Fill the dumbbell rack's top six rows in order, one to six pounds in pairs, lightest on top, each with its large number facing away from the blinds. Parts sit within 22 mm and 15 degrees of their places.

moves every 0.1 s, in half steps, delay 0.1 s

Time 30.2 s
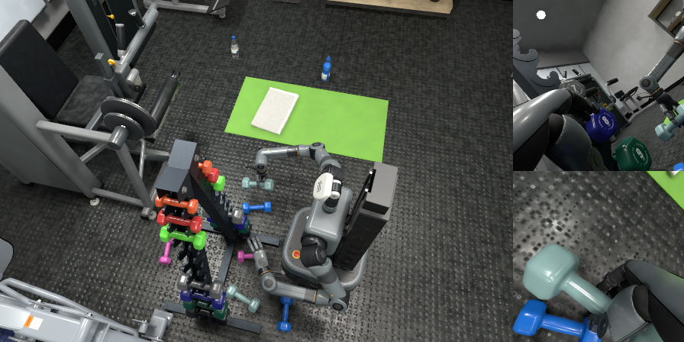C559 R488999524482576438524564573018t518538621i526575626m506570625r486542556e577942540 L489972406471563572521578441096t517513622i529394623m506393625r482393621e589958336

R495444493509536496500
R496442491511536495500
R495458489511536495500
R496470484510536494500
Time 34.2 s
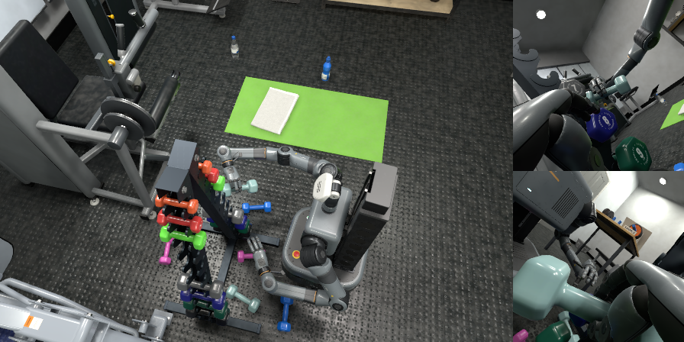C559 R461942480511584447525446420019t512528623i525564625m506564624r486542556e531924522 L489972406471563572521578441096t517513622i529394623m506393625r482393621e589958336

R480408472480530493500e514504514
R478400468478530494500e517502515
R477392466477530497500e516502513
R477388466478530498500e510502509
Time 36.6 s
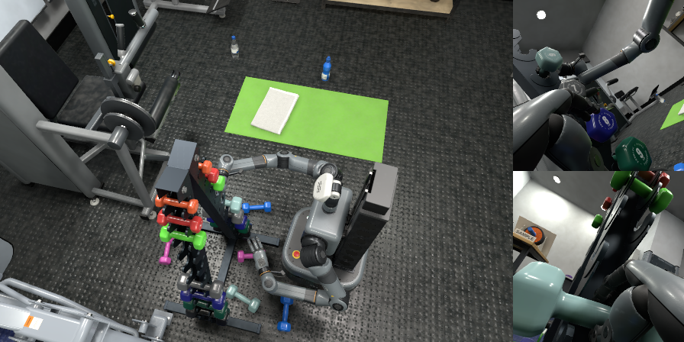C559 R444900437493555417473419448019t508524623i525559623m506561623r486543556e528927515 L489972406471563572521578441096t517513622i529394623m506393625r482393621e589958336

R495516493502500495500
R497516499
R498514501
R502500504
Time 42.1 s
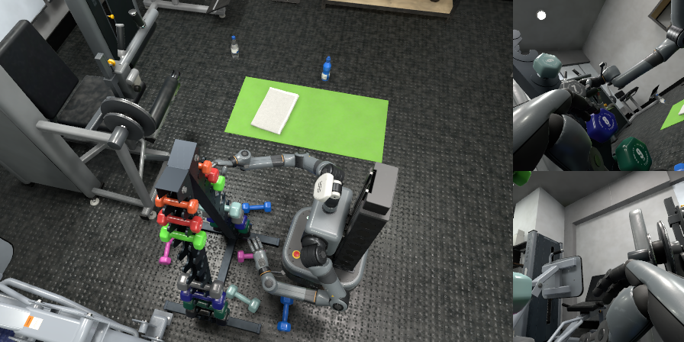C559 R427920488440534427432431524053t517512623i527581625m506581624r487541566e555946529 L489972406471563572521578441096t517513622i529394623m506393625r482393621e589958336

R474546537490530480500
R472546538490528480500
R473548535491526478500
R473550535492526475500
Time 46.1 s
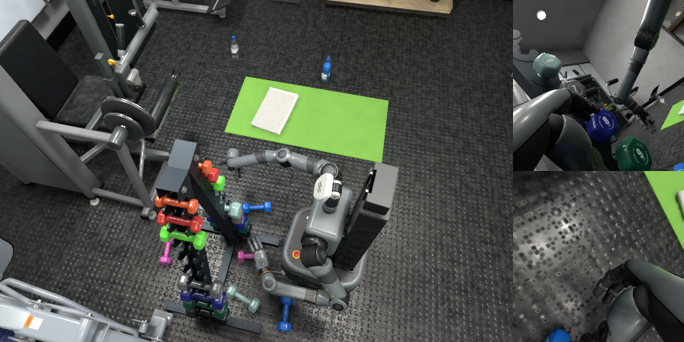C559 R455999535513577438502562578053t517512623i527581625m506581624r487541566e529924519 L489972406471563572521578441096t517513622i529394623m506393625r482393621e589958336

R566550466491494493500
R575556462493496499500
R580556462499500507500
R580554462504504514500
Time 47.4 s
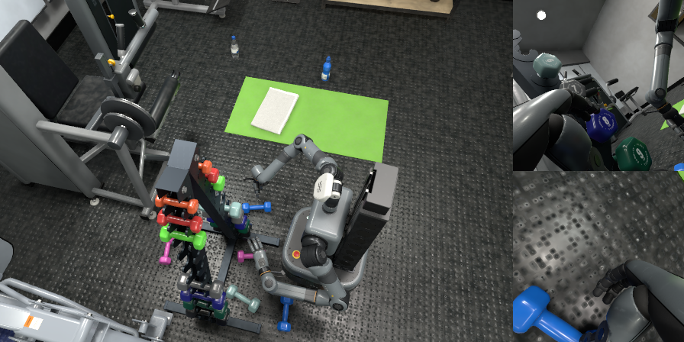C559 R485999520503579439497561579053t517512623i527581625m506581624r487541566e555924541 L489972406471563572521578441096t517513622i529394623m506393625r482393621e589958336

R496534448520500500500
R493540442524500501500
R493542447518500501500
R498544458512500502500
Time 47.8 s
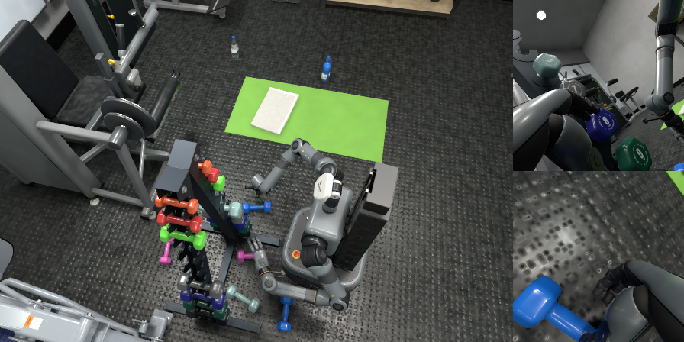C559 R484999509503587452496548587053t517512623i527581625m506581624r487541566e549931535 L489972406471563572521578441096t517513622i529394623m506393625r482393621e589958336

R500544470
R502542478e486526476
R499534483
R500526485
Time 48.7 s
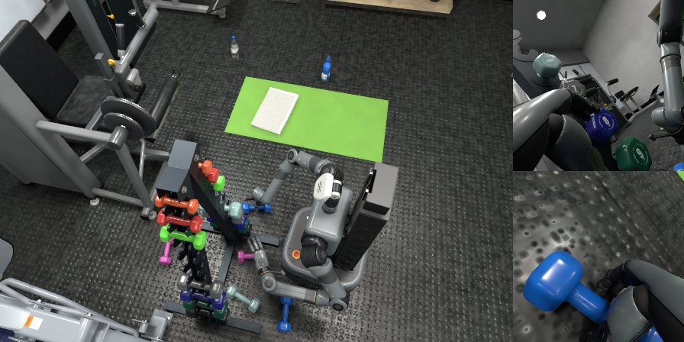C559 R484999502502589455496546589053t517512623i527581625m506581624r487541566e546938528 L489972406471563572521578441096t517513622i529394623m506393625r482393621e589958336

R500502500t500505500i500495500m500495500
Rt500505500
Rt500505500i500495500m500495500
Rt500504500i500495500m500495500
Rt500504500i500495500m500495500
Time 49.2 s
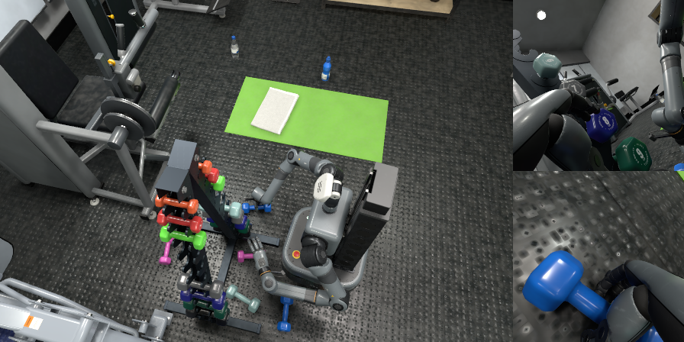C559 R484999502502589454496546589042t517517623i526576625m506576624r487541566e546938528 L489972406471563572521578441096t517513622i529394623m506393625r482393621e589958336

Rt500504500i499495500m500495500
Rt500504500i499495500m500495500
Rt500504500i499494500m500495500
Rt500504500i499494500m500495500
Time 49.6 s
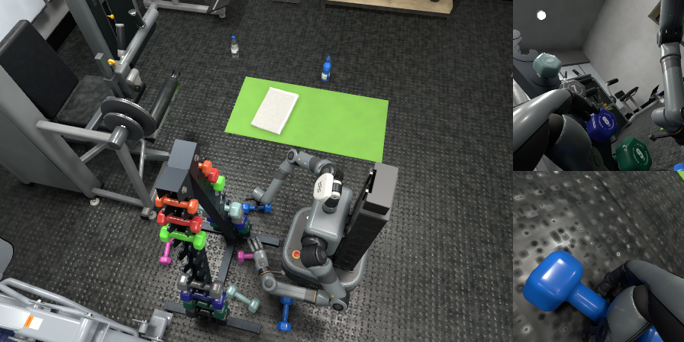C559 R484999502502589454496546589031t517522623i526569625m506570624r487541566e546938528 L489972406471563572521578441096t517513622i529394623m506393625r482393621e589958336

Rt500504500i499494500m500495500
Rt500504500i500499500m500499500
Rt500504500m500501500
Rt500504500
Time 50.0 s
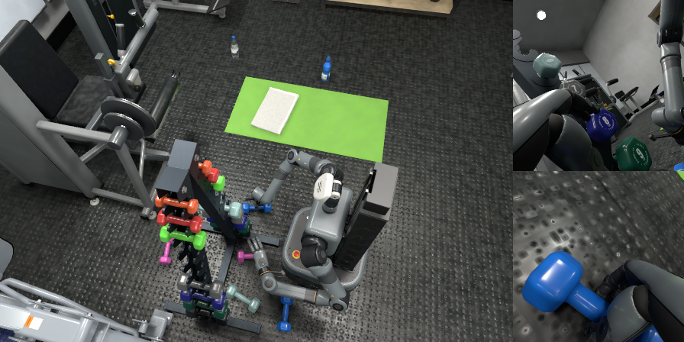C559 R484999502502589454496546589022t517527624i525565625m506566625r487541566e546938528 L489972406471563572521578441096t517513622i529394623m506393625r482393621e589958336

R499500498t500505500
Rt500501500i500497500m500499500
Rt501510497i499492498m500494498r500500499
Rt502521493i499486496m500488496r500500497
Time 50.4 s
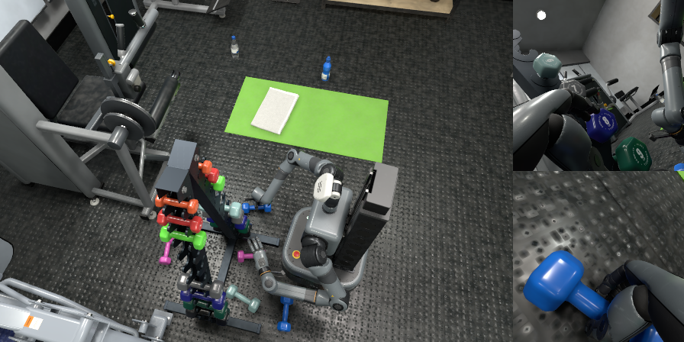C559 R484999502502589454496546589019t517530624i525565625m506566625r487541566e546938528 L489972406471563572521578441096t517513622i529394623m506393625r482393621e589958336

Rt503528489i499483494m500486494
Rr500500497
Ri499484494m500487494r500500497
Rt503520493i499488496m500490496r500500498
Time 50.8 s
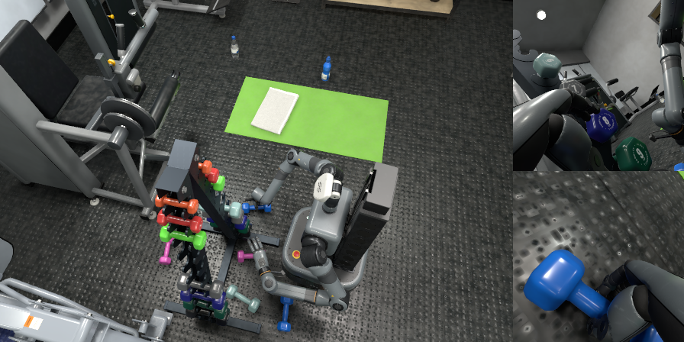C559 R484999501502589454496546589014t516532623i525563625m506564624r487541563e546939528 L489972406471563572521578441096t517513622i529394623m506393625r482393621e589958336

R502494504t501507498i500496499m500497499r500500501
R500492504t500499500i500501500m500501500
Rt500499500i500501500m500501500
Rt500499500i500501500m500501500
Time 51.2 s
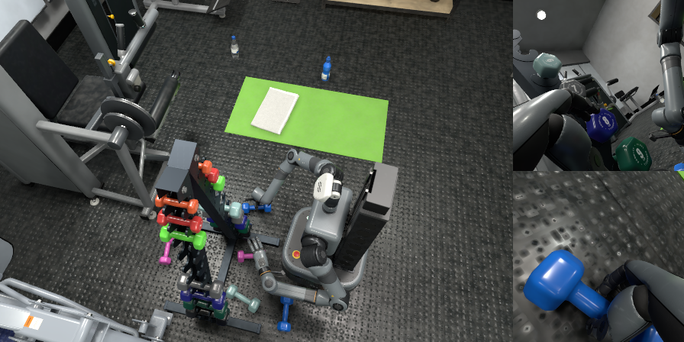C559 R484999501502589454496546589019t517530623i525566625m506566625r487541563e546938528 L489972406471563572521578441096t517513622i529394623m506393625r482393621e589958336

Rt500498500i500501500m500502500
R501496502t500495500i501506500m500505500r500500501
Rt500492500i501508499m500507499r500500502
Rt500492500r500500503
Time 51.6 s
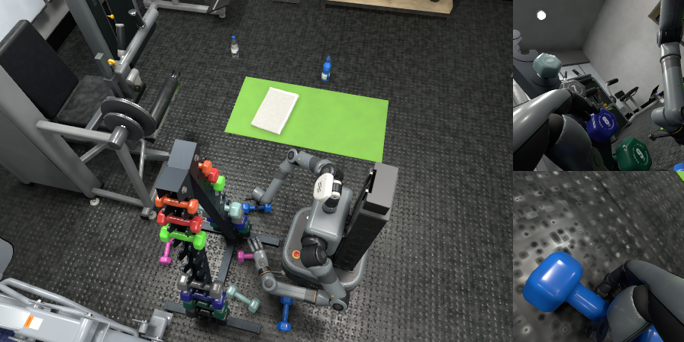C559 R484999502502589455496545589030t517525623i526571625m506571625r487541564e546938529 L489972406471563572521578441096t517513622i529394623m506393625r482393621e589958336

Rt500496500i500502500m500502500
hold
Rt500504500i500498500m500498500
Rt500505500i500495500m500495500
Rt500505500i500495500
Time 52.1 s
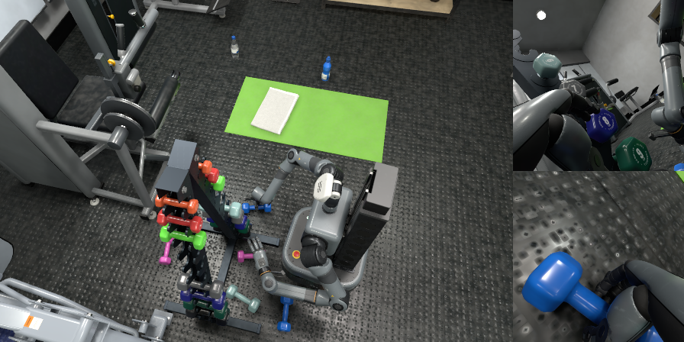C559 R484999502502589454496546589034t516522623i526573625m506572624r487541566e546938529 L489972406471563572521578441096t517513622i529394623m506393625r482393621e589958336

Rt500504500i500495500m500495500
Rt500503500i500495500m500495500
Rt500503500i500495500m500495500
Rt500503500i500500499m500501500
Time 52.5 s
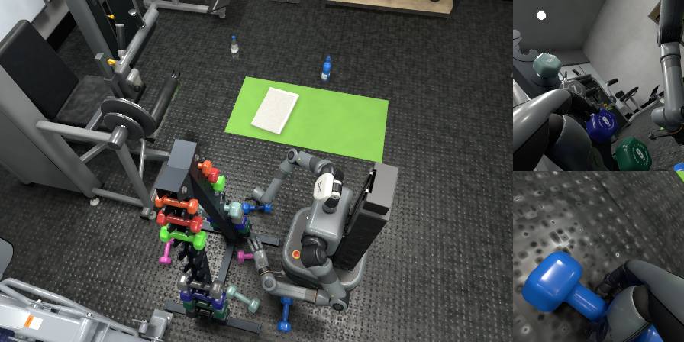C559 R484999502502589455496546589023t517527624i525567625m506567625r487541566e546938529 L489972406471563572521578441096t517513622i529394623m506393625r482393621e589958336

Rt501505499i500497499m500497499
Rt502515496i499491498m500492497r500500498
Rt503525491i499485496m500486494r500500497
Rt503526490i499485495m500485494
Rt503526490i499484495m500485494r500500497
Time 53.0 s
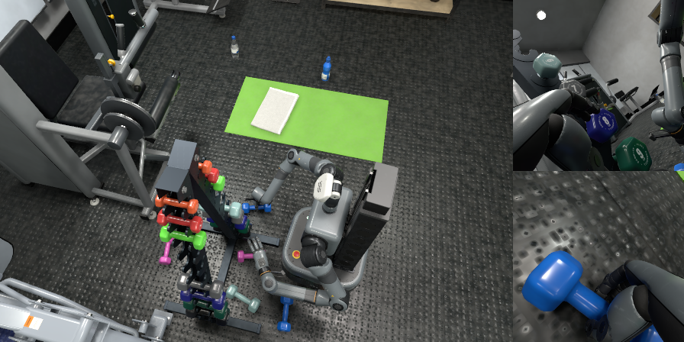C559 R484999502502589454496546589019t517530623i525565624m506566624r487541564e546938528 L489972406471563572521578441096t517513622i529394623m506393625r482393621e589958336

Rr500500497
hold
Rr500500497
hold
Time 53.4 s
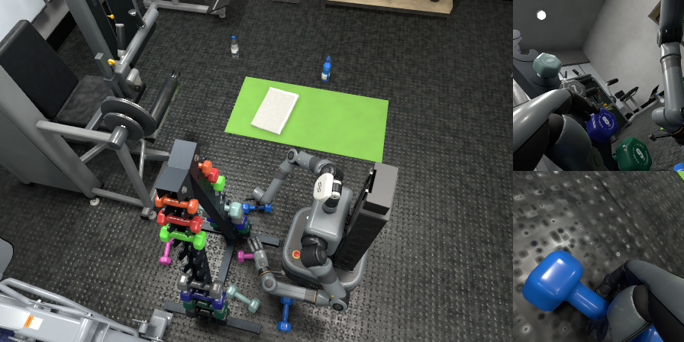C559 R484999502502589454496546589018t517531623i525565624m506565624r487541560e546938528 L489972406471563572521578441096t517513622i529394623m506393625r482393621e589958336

hold
Rr500501498
hold
hold
Rr500501499
hold
R499494503
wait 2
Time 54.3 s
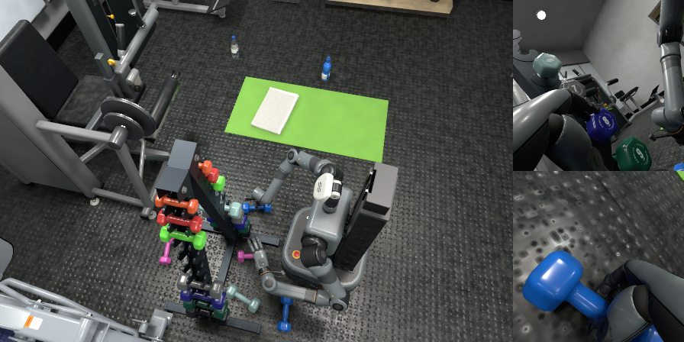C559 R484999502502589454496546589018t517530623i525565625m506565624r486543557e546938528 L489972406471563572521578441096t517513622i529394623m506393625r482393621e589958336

R499474503
R499452503498500501500
R495422504492500501500
R491396504486500502500e515430546
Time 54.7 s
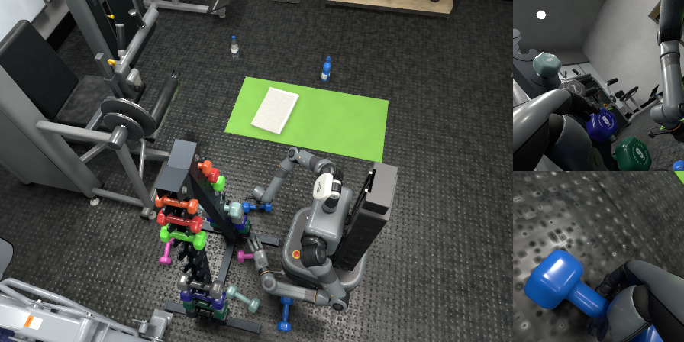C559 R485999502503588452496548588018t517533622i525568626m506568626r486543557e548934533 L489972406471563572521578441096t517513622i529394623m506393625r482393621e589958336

R490370508480500500500
R493366509476498499500
R490370513481494501500
R490382517490490502500
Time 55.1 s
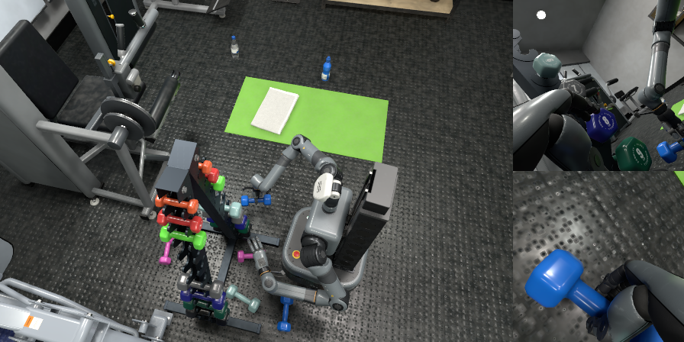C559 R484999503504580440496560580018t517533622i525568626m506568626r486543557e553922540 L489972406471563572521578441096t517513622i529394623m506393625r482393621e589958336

R485402526505484507500
R485428532519478509500
R486448534527476508500e494470502
R485452532530476509500e494474500
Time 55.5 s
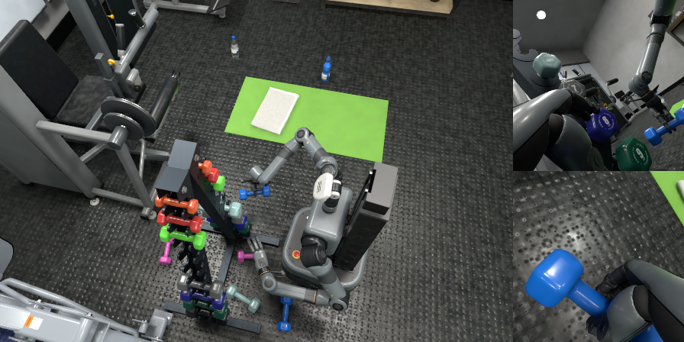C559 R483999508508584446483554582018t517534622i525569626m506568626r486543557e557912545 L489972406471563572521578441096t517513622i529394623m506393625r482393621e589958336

R485452532528476510500e496474502
R490452532528476510500e501478502 Le500500500
R488452533529476512500e511474506
R487448531525474513500e514474507
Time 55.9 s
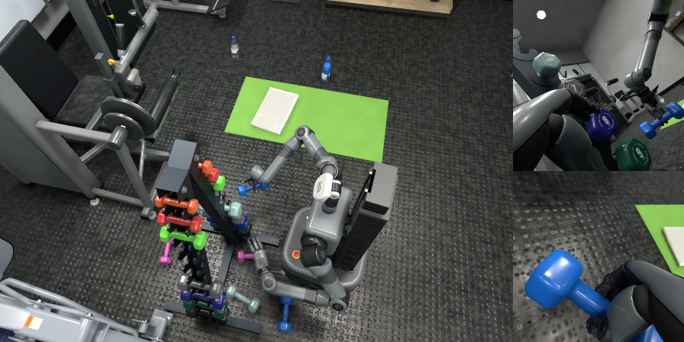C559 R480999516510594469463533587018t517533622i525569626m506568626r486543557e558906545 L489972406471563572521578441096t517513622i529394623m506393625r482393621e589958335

R487448531525474513500e516474508
R488446529523474514500
R486444530521472515500
R486442528519470514500
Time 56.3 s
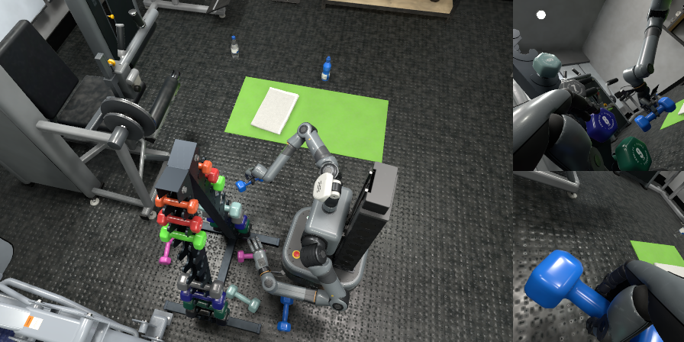C559 R477995523505599487443514581019t517533622i525568626m506568626r486543557e562902547 L489972406471563572521578441096t517513622i529394623m506393625r482393621e589958336

R487442527517470515500
R487438527518470516500
R487438525518470516500
R486438523516468517500
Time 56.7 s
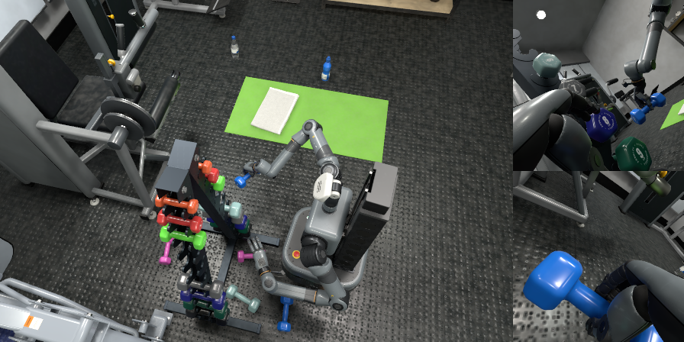C559 R475987529498600498428500569019t517531623i525567625m506567626r486543557e567899548 L489972406471563572521578441096t517513622i529394623m506393625r482393621e589958336

R487436521513468516500
R487434516511468517500
R485432511510468518500e540472503
R486432508508468518500e539472501
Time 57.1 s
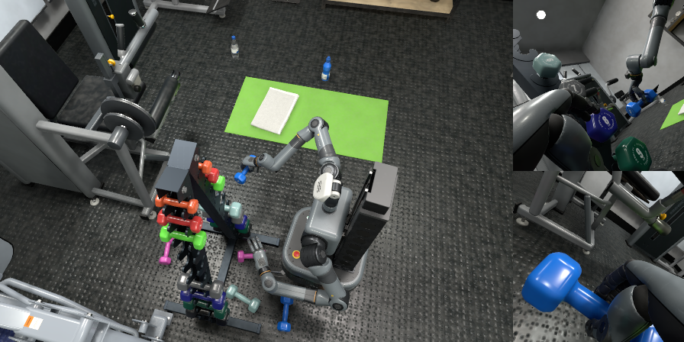C559 R471975533484599506413484547019t517530623i525565625m506565625r486543557e577894550 L489972406471563572521578441096t517513622i529394623m506393625r482393621e589958336

R484430504506466519500
R487430501505468517500
R488428496505468517500
R487426495503466518500
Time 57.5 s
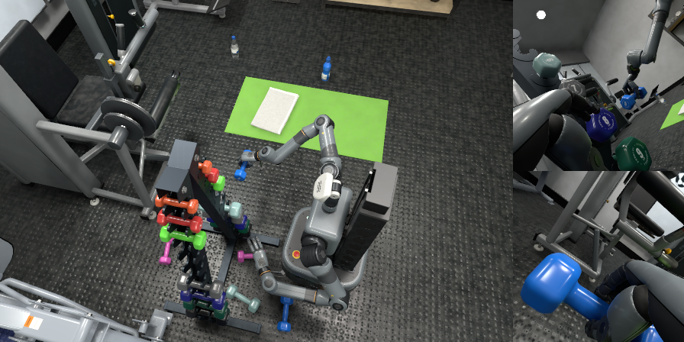C559 R468966534473596505408472527019t516528623i525564625m506564625r486543557e583892550 L489972406471563572521578441096t517513622i529394623m506393625r482393621e589958336

R485424491501466519500
R485424489501468517500
R484422483501466517500
R484420478501466517500
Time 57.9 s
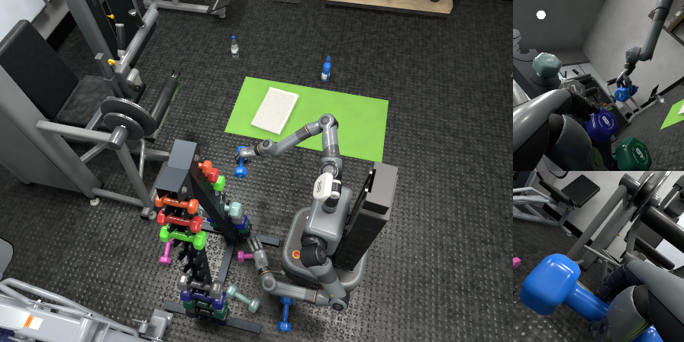C559 R463951531459591496409459500019t516527623i525563624m506563624r486543557e588890550 L489972406471563572521578441096t517513622i529394623m506393625r482393621e589958336

R486418471499466518500
R484414466496468517500
R485412459494466516500
R483408455496466517500e483510501
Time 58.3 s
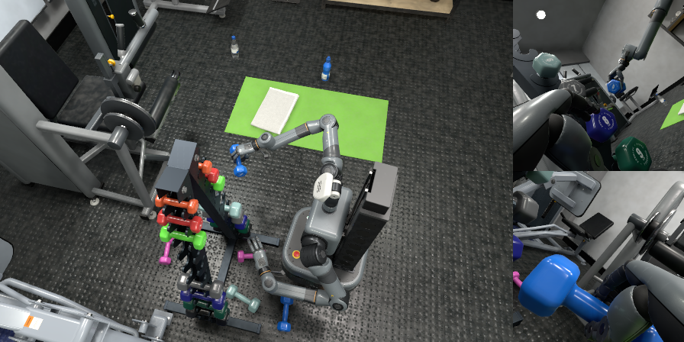C559 R459937524452586483417449479019t516526624i525562624m506562624r486543557e588891550 L489972406471563572521578441096t517513622i529394623m506393625r482393621e589958336

R486410452495466515500t504531489e477514501
R486414452493466514500e470506500
R484408446494466516500e467498499
R485406443493466514500e460496497
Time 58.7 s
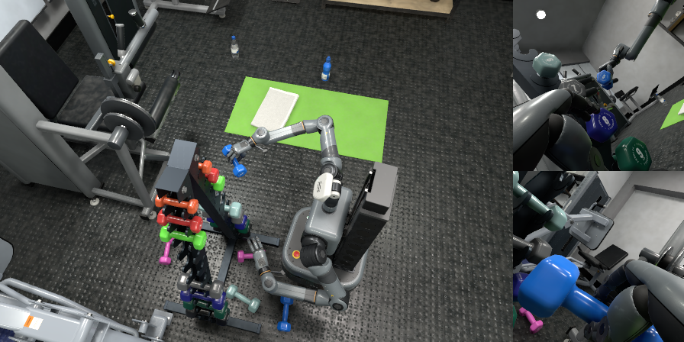C559 R456924514449580469429441463019t516525624i525561624m506561623r486543557e584894550 L489972406471563572521578441096t517513622i529394623m506393625r482393621e589958336

R487406438492466512500e455492495
R488406434492466512500e449492493
R489408431492468512500e446492490
R490408428491470510500e440490486
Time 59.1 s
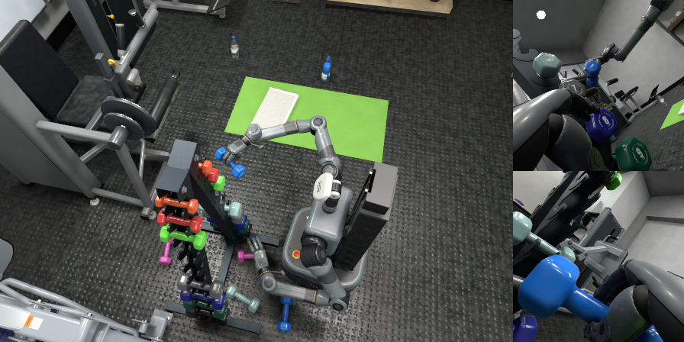C559 R452907500453574452445433450019t516524624i525560624m506561623r486543557e574894550 L489972406471563572521578441096t517513622i529394623m506393625r482393621e589958336

R493410425490470508500e441488483
R492410423490470508500e440486480
R492412423492472506500e435486475
R492412423492472506500e436486470
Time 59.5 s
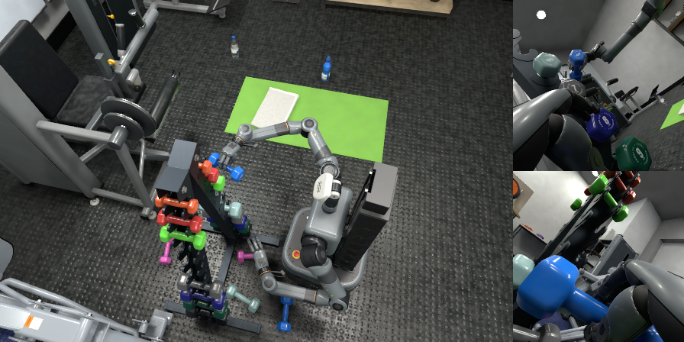C559 R449890481463567435463425444019t515524624i525560624m506560623r486543557e558893545 L489972406471563572521578441096t517513622i529394623m506393625r482393621e589958336

R494412422490472508500e435478464
R493414425490472508500
R492418430492474508500
R494426440493478505500
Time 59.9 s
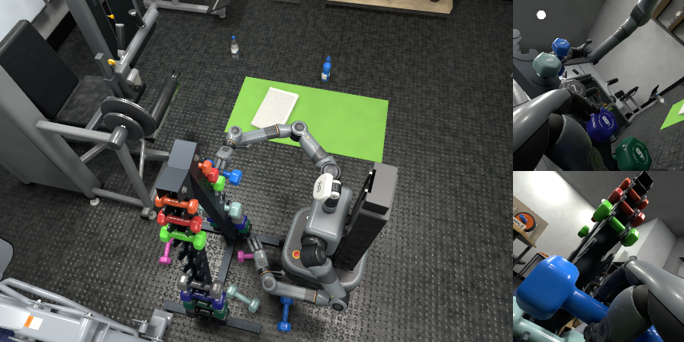C559 R447876466473561425477421444019t515523624i525559623m506560623r486543557e547890538 L489972406471563572521578441096t517513622i529394623m506393625r482393621e589958336

R498440453495484504500
R500454470497490503500
R503470486
R503480497498498501500
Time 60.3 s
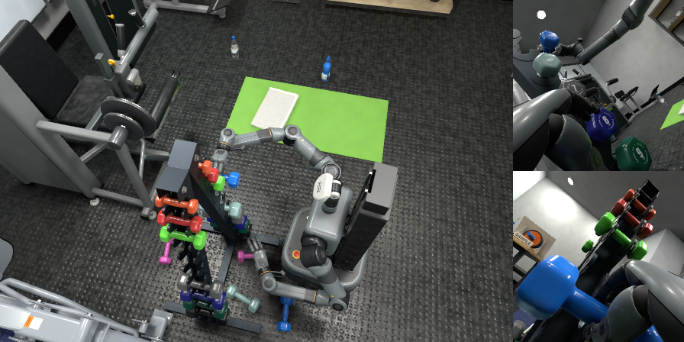C559 R446867456480558421485418444019t515523624i525559623m506560623r486543557e537888530 L489972406471563572521578441096t517513622i529394623m506393625r482393621e589958336

R505486502
hold
R506484500
R503482481502498499500
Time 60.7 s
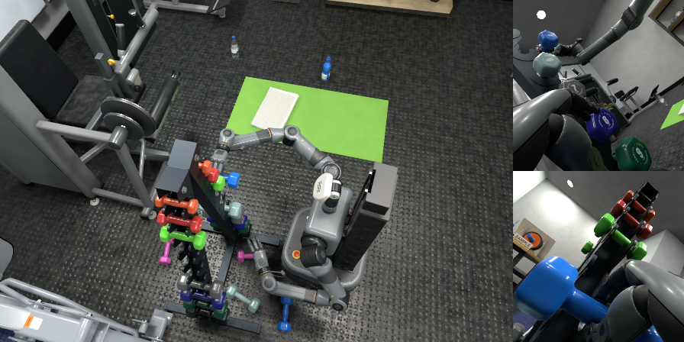C559 R446867456481557420486418445019t515523624i525559623m506559622r486543557e536888530 L489972406471563572521578441096t517513622i529394623m506393625r482393621e589958336

R500482459501498497500
R499482440500496496500
R498480434500496496500
R496486439501498497500
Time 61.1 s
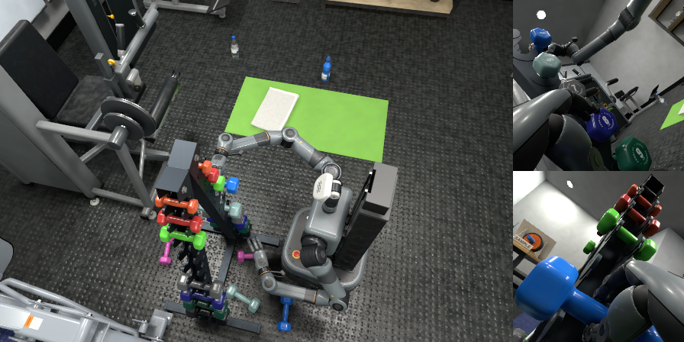C559 R445866444485557419485418445019t515522624i525558623m506559622r486543557e531887525 L489972406471563572521578441096t517513622i529394623m506393625r482393621e589958336

R494492448502500499500
R494500459
R494502466
R497506473
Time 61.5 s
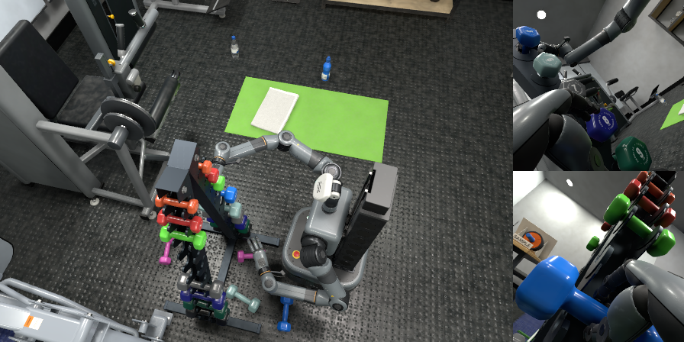C559 R443868435485558420484418444019t515522624i525558623m506559622r486543557e528887521 L489972406471563572521578441096t517513622i529394623m506393625r482393621e589958336

R500510480
R504512488
R503510492
R503510497
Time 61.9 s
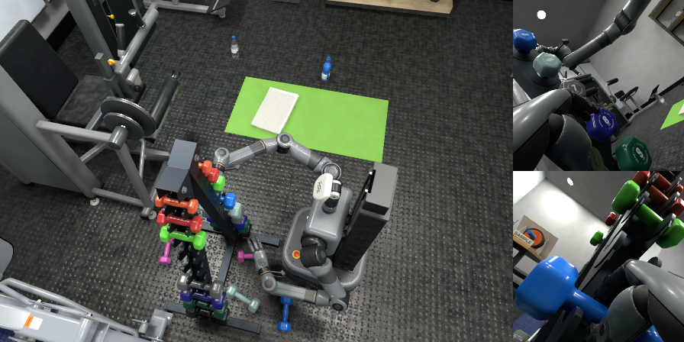C559 R442874430485557419484418445019t515522624i525558623m506559622r486543557e526890519 L489972406471563572521578441096t517513622i529394623m506393625r482393621e589958336

R504510500502500499500
R505502502
hold
hold
R503488503
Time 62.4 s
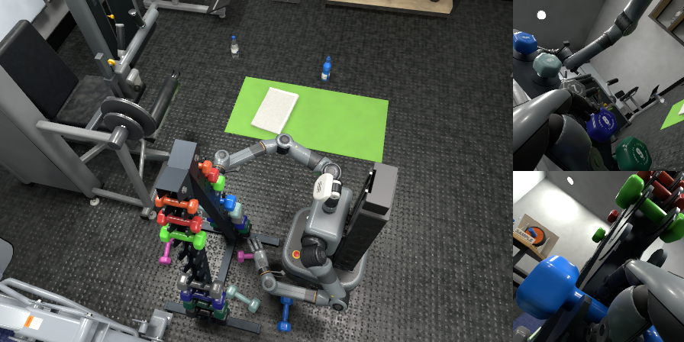C559 R442877430485558420484419444019t515523624i525558623m506559622r486543557e526892519 L489972406471563572521578441096t517513622i529394623m506393625r482393621e589958336

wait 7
R503498501t503525493i500494498m500495498
Rt501507499i500498500m500498500
Rt500499500i500501500m500501500
Rt500499500i500501500m500501500
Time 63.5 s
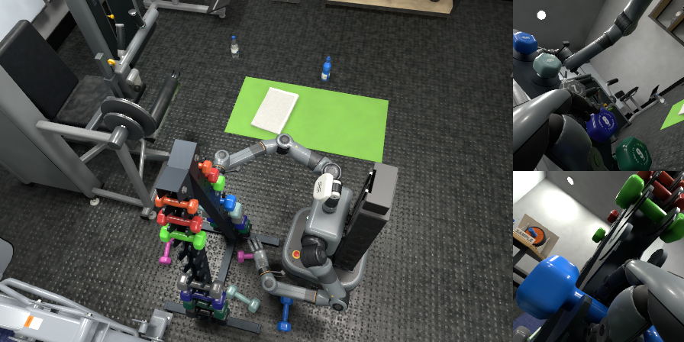C559 R442876430485558420484418444021t515521624i525559624m506560623r486543557e526892519 L489972406471563572521578441096t517513622i529394623m506393625r482393621e589958336

Rt500499500i500502500m500502500
Rt501500500i500503500m500503500
Rt501497499i501508500m500508500r500499502
Rt502493499i501514501m500514501r500499505
